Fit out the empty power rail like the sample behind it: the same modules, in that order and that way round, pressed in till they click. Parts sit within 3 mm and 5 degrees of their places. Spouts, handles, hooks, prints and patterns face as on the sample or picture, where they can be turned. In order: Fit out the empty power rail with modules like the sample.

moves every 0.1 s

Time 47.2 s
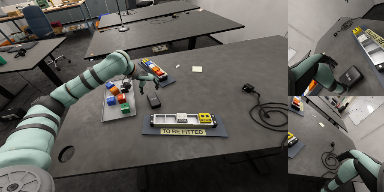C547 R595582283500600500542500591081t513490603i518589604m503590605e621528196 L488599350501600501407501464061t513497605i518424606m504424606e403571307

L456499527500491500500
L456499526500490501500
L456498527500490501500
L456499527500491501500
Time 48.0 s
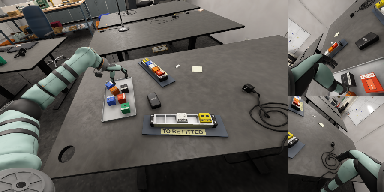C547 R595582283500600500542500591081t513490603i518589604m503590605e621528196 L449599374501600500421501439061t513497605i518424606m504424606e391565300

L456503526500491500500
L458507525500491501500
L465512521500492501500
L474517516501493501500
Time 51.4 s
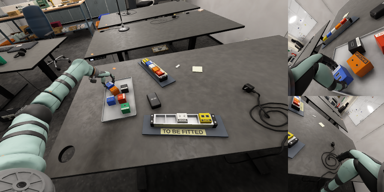C547 R595582283500600500542500591081t513490603i518589604m503590605e621528196 L427617388500600500433500426039t513489605i517438606m504437606e395573300

Lt503468491i500519495m500511497
Li499519494m500511496
L500497498t503469491i499521494m500513496
L500492498
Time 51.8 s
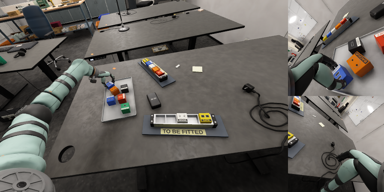C547 R595582283500600500542500591081t513490603i518589604m503590605e621528196 L427617388500600499433500426036t513486605i517438606m503438605e395573300

L500486499
L500480499
L501474498501501500500
L505470495500508500500
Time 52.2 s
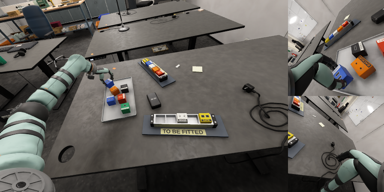C547 R595582283500600500542500591081t513490603i518589604m503590605e621528196 L427610388500600500433500426036t514487605i517439606m503439605e394570300

L510468492500515500500
L518473487500518500500
L524479483500519500500
L527485481500519500500
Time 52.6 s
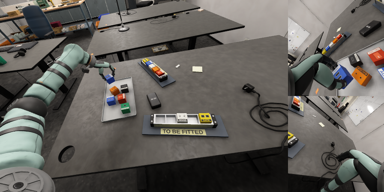C547 R595582283500600500542500591081t513490603i518589604m503590605e621528196 L434599383500600500416500445036t514487605i517439606m503439605e395566302

L529489480500518500500t501468490
L530493479499518500500
L530496478499519499500
L530497478500519499500
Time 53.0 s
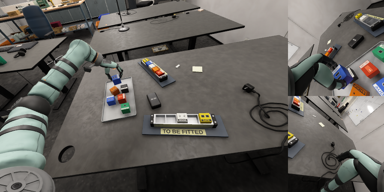C547 R595582283500600500542500591081t513490603i518589604m503590605e621528196 L447596374500600500404500471036t513487605i517439606m503438605e397567304

L530498479500519500500
L530498479499519500500
L530498479499518500500
L530499479500518500500
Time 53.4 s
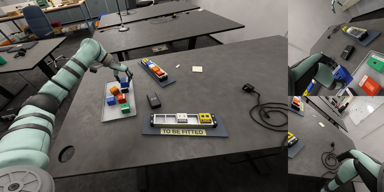C547 R595582283500600500542500591081t513490603i518589604m503590605e621528196 L461596365499600500400499500036t513487605i517439606m503438605e402569307

L529498479500519499500
L529498478500519499500
L530498479500518500500
L530498479499518500500
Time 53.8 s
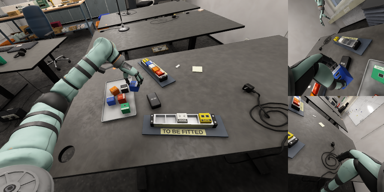C547 R595582283500600500542500591081t513490603i518589604m503590605e621528196 L474596357500600500404500528036t513487605i517439606m503438605e409570310

L529498479499518500500
L529498479500519500500
L529498479500519499500
L529498479500518499500
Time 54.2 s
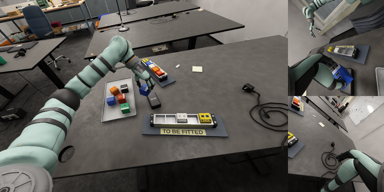C547 R595582283500600500542500591081t513490603i518589604m503590605e621528196 L487596348500600500416500554036t513487605i517439606m503438605e419571314

L529498479500518500500
L529498479500518500500
L529498479500518500500
L529498479500518500500
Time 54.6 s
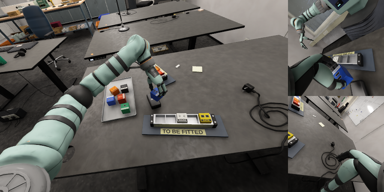C547 R595582283500600500542500591081t513490603i518589604m503590605e621528196 L500596339500600500434500575036t513487605i517439606m503438605e431571317

L529498479500519500500
L529498479500519500500
L529498480500518499500
L528499480500518499500
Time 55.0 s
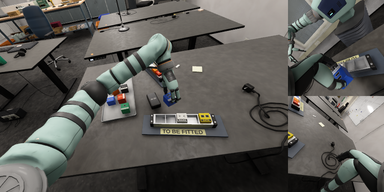C547 R595582283500600500542500591081t513490603i518589604m503590605e621528196 L514596330500600500459500591036t513487605i517439606m503438605e445569318

L528499479500518500500
L528500479500518500500
L528502479500518500500
L527505480500518499500
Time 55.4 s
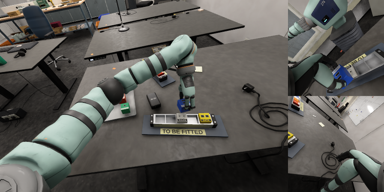C547 R595582283500600500542500591081t513490603i518589604m503590605e621528196 L527597321499600500486500599036t513487605i517439606m503438605e462566316

L525508482500517499500
L517510487501514500500
L508510493501510500500
L502505497
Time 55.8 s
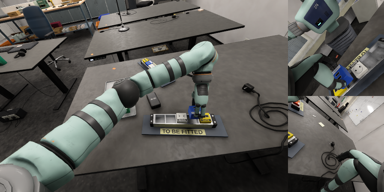C547 R594582283500600500542500591081t513490603i518589604m503590605e620528196 L535602316499600500508500600036t513487605i517439606m503438605e473566312

L499500498500501499500
L498498499
hold
hold
hold
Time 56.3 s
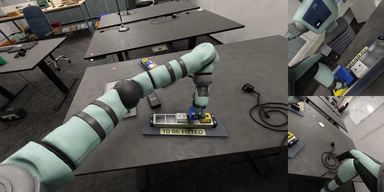C547 R594582283500600500542500591081t513490603i518589604m503590605e621528196 L535603316500600500509500600036t513487605i517439606m503438605e474566311

L498499499
L497499500
L497498500
hold
hold
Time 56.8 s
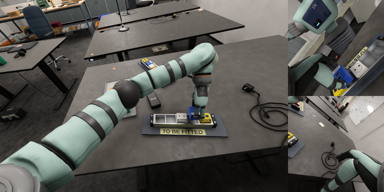C547 R594582283500600500542500591081t513490603i518589604m503590605e621528196 L535603316500600500509500600036t513487605i517439606m503438605e473566312

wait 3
L497499497500501499500
L496500496499502498500
L497503498498502497500
L497506500496500496500
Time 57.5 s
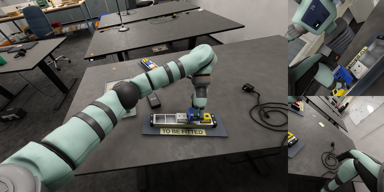C547 R594582283500600500542500591081t513490603i518589604m503590605e621528196 L534604315503600499511501599036t513487605i517439606m503438605e472568312

L497507500495500496500
L498507500496500497500
L499505500498500498500
L498503499
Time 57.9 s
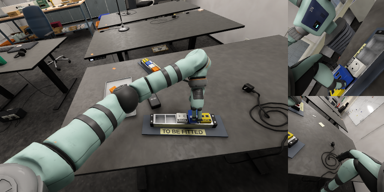C547 R594582283500600500542500591081t513490603i518589604m503590605e621528196 L534607315507599493511506599036t513487605i517439606m503438605e471572311

L496501501
L495499503
L497500502501500501500
L499501499503500502500
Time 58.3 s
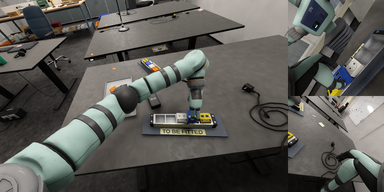C547 R595582283500600500542500591081t513490603i518589604m503590605e621528196 L533608316507600493511506599036t513486605i517438606m503438605e471572311

L500502497505500503500
L501503497505500504500
L501503497505500504500
L500503497504500503500
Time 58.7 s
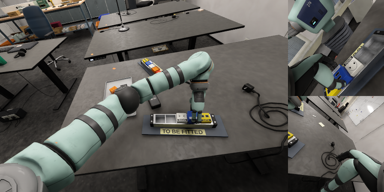C547 R595582283500600500542500591081t513490603i518589604m503590605e621528196 L534610316501600500511500599036t513486605i517438606m503438605e472572310

hold
L499501499501500500500
hold
hold
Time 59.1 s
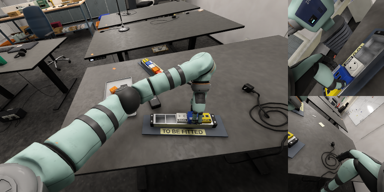C547 R595582283500600500542500591081t513490603i518589604m503590605e621528196 L534610315500600502511498599036t513487605i517439606m503438605e473572310

L499505500
L499509501
L499510501
L499509501
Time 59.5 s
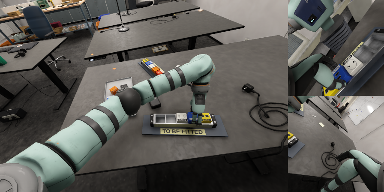C547 R595582283500600500542500591081t513490603i518589604m503590605e621528197 L535612316500600502511498599036t513486605i517438606m503438605e474573310

L499511502
L499513503
L499514503
L499511503
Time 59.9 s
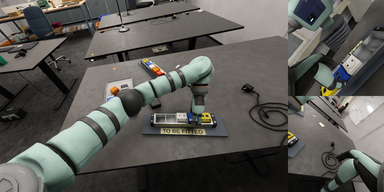C547 R595583284500600500542500591081t513490603i518589604m503590605e621529198 L535614317501600502511498599036t513486605i518438605m503438605e475574310

hold
hold
hold
L498504500
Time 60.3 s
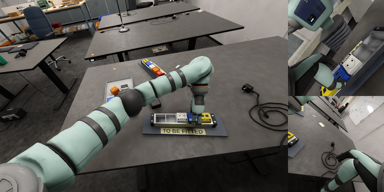C547 R595583284500600500542500591081t513490603i518589604m503590605e621529198 L535614317500600501511499599036t513486604i518438605m503438605e476574310

L498497499
L498495498
L497494498
hold
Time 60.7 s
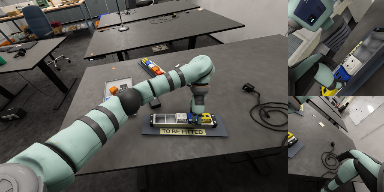C547 R594582283500600500542501591081t513490603i518589604m503590605e620528196 L534613315500600502511498599036t513486605i517438606m503438605e473573309

hold
hold
hold
L499497499t502476494i500516496m501509497
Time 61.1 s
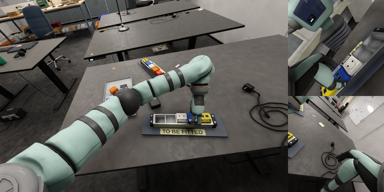C547 R594582283500600500542500591081t513490603i518589604m503590605e620528196 L534613315500600502510498599036t513486605i517438606m503438606e472573309

L499499498t501492499i500505499m500503499
Lt500501500i500499500m500499500
L498498499t500501500
Lt500501500i500498500m500498500
L498497499t500501500i500497500m500497500
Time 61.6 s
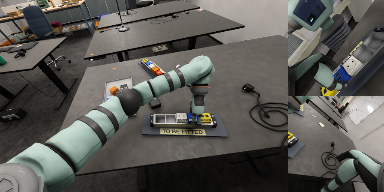C547 R594582283500600500542500591081t513490603i518589604m503590605e621528196 L534613315500600502511498599040t513490605i517437606m503437606e473574310

L499496499t500504500i500494500m500494500
L499495499t500508499i500490500m500490500
L498490499t500509500i500490500m500490500
L497482500500498500500t500506500m501493500
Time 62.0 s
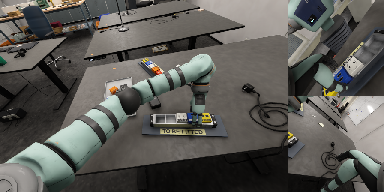C547 R594582283500600500542500591081t513490603i518589604m503590605e621528196 L534611315500600502511498599056t513496604i518427606m503428606e472572310

L493478503500488500500t500502500
L488477505500478500500
L481482508499474499500t500499500
L477487511499474499500
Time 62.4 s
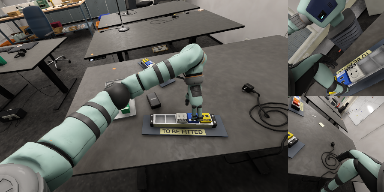C547 R594582283500600500542500591081t513490603i518589604m503590605e620528196 L529602317500600502483498598061t513498604i518424606m504424606e461571315

L475491512499474499500
L475493512499473499500
L475495512500473500500
L474497512500474500500
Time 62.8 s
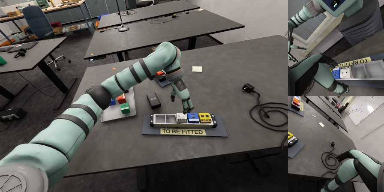C547 R595582283500600500542500591081t513490603i518589604m503590605e621528196 L519599323500600502444498583061t513498605i518424606m504424606e443573317

L474498513499474499500
L474498513499473499500
L474498512500473500500
L474499512500474500500
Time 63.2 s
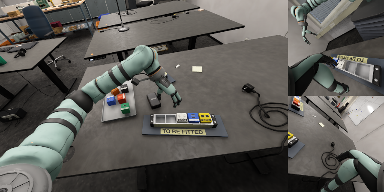C547 R595582283500600500542500591081t513490603i518589604m503590605e621528196 L508599329500600502416499554061t513498605i518424606m504424606e426575314

L475499512500474500500
L475499512500474500500e470502489
L475499512500474499500
L474499512500474499500
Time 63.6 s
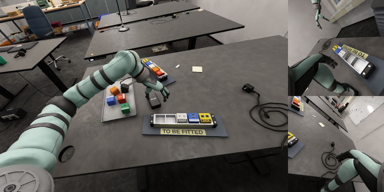C547 R595582283500600500542500591081t513490603i518589604m503590605e621528196 L497599334500600501401500516061t513498605i518424606m504424606e411575310

L474498512499473500500
L475498513499473500500
L475499513500474500500
L475499512500474500500
